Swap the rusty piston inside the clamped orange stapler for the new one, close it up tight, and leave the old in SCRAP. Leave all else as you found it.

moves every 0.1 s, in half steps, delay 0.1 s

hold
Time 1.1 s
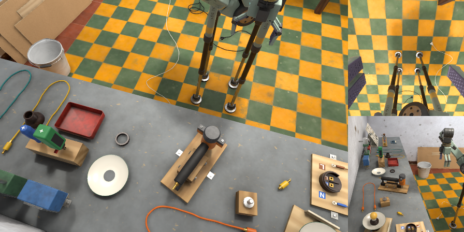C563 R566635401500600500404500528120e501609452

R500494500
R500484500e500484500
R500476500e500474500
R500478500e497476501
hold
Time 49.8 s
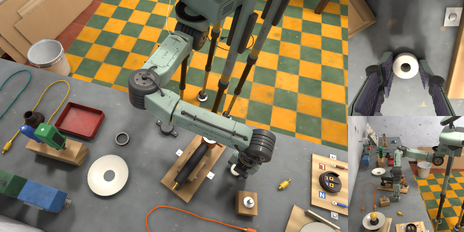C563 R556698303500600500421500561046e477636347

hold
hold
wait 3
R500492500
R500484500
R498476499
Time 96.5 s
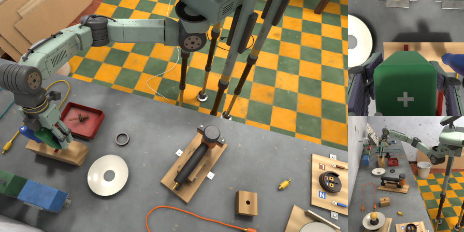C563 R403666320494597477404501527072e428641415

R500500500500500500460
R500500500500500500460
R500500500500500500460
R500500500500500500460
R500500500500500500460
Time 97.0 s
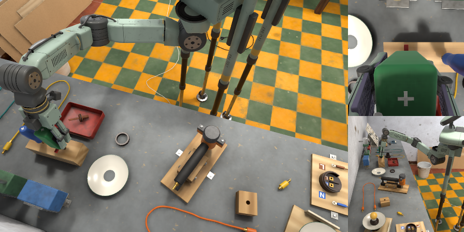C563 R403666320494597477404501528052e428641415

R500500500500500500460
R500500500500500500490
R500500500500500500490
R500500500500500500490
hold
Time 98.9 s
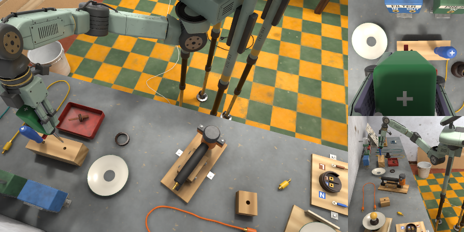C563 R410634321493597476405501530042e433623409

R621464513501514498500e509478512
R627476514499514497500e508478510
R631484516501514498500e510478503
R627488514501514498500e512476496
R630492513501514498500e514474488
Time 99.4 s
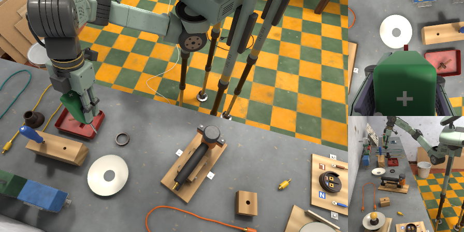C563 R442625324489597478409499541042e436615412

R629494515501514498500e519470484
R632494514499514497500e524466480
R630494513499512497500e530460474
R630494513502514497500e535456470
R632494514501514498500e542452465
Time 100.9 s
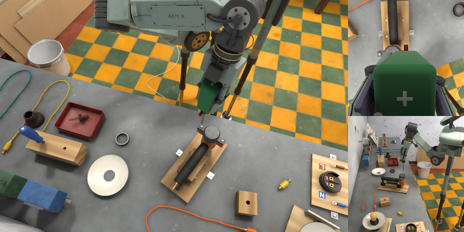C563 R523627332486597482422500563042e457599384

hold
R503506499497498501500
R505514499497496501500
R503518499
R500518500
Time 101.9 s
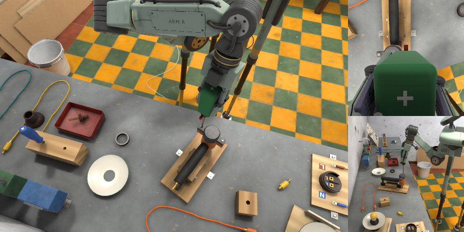C563 R523631332486597480421501562042e456601383

hold
R499512497
hold
hold
hold
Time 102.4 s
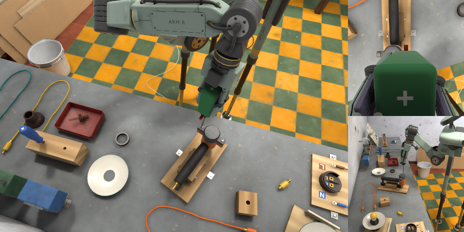C563 R523632332486597480421501562042e456601383

R498512499
hold
hold
hold
R501512498
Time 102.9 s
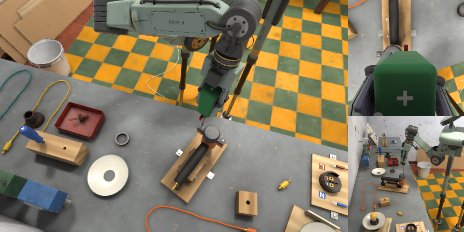C563 R523632332486597480421501562042e456601383

hold
hold
R498512499
hold
hold
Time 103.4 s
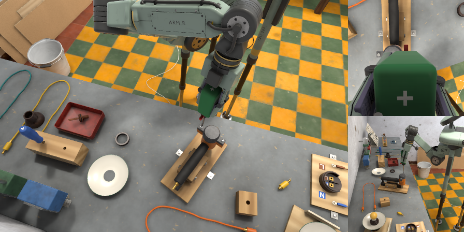C563 R523632332485597480421501562042e456601383

R499512497
hold
hold
R498512499
hold
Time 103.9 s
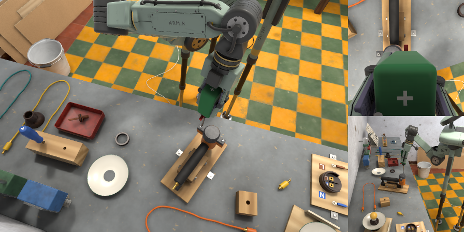C563 R524632332485597480421501561042e456601383

hold
hold
R498514499
hold
hold
hold
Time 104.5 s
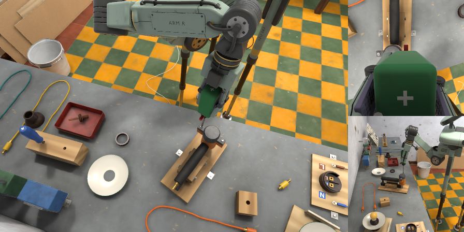C563 R524632332486597480420501560042e456602383

hold
R498506499501500498500
R498498499501496498500
R498490499501496498500
R500482500
R502470501
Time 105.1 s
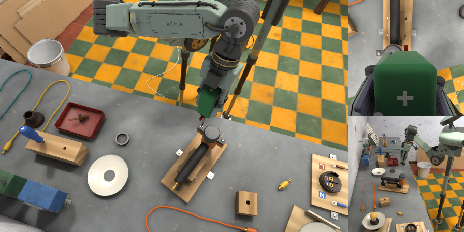C563 R523632332487597480419501558042e455603383

R503466499
R512464491
R525464482e531484479
R547474465500504500500e549492450
R564488452497506501500e561500434
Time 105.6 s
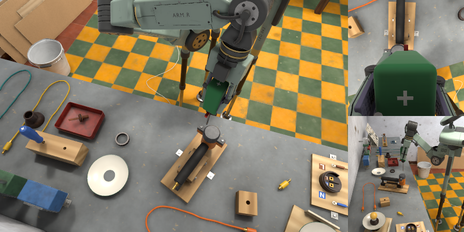C563 R527623329487597480419501559042e460599381

R564504452497506501500e559504442
R551516463
R527522479
R511522493
R503514499
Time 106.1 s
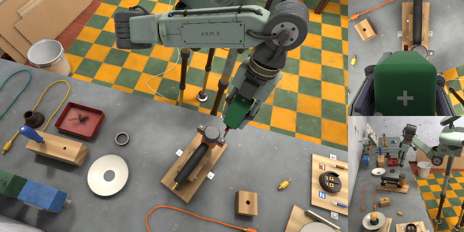C563 R540626320486597480421501561042e473600368

hold
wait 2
R497506501502502501500
R497514501
R498520499
R498518499
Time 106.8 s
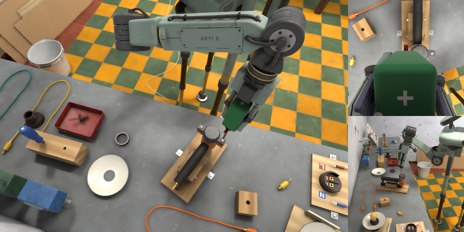C563 R540629320486597481421501562042e472601367

R500516500
R502514501
R500512500
hold
hold
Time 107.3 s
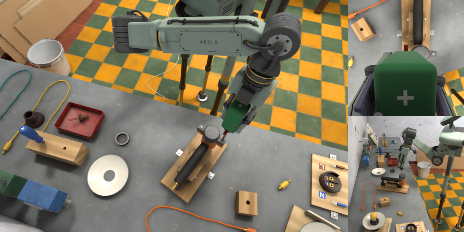C563 R540631320485597480422501562042e471602367

hold
R498514499
hold
hold
R499514497
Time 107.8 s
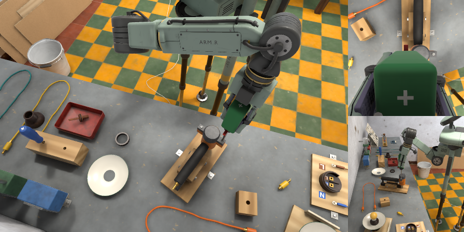C563 R540631320486597480421501562042e471602367

hold
hold
hold
R498514499
hold
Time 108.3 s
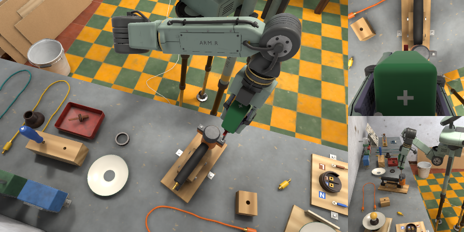C563 R540632320486597480421501562042e471602367

hold
R499514497
hold
hold
R498514499
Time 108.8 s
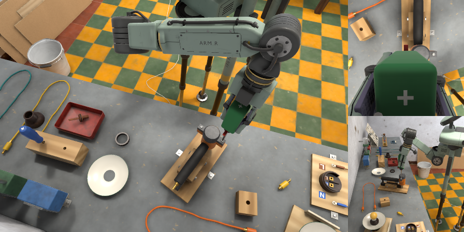C563 R540632320485597480422501562042e471603367

hold
hold
R499514497
hold
hold
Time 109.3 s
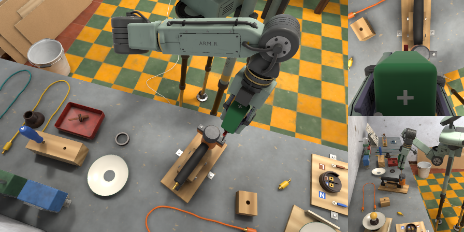C563 R540632320486597480421501562042e470603367

hold
hold
R498514499
hold
hold
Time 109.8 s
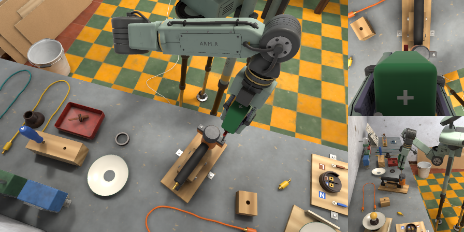C563 R540632320485597480421501561042e471603367

hold
hold
R498506499503500499500
R498498499503496499500
R498492499
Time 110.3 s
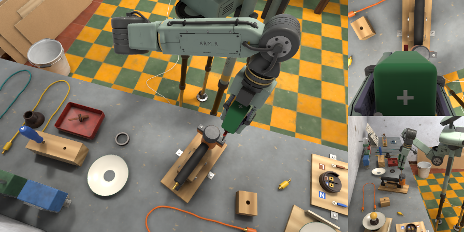C563 R540632320486597480420501560042e470603367

R499482502
R501470503
R499464502
R484466500
R462468500
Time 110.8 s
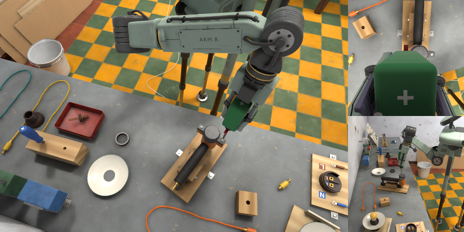C563 R539627320486597481419500559042e472602367

R426478499500498500500e452508532
R395492499500494500500e429524543
R372502499500494500500e418538551
R369506500500492500500e420542554
R369508500500490500500e429536560
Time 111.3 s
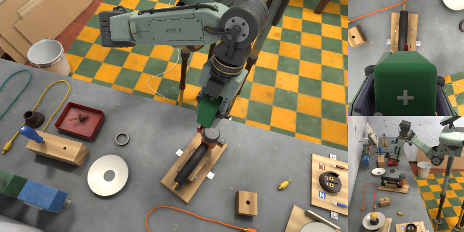C563 R517623320488597480417501556042e458606376

R369506500501490503500e438520575
R366506501501490503500e447514580
R368506502499490502500e457506582
R369506500499488502500e466506575
R367506499499488502500e469518558
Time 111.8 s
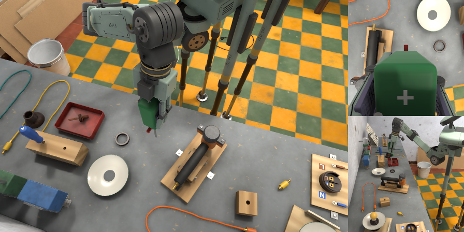C563 R482626320490597479412501548042e442612395

R370506498500490500500e476520547
R372506499500490500500e485504547
R369506500499490502500e488506539
R366506501499490502500e488514523
R367512499499490502500e489520507
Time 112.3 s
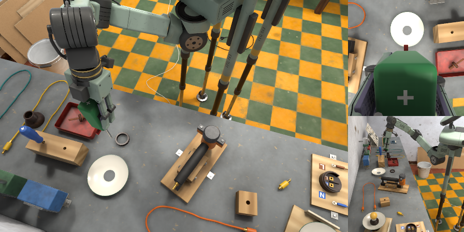C563 R446628320492597478408501538042e436616409

R371516497499488502500e491520499
R374528499499490502500e491522495
R383542499499492502500e491524492
R406556497e489530498
R435564496501498503500e489536503
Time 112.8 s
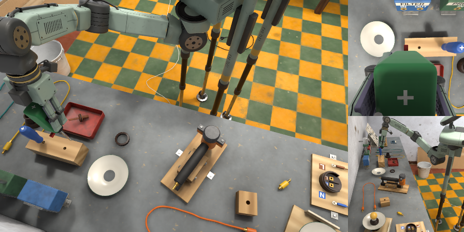C563 R411634321495597477404502530042e433622410

R467552496e491528504
R490534497e494518506
R501516498
hold
hold
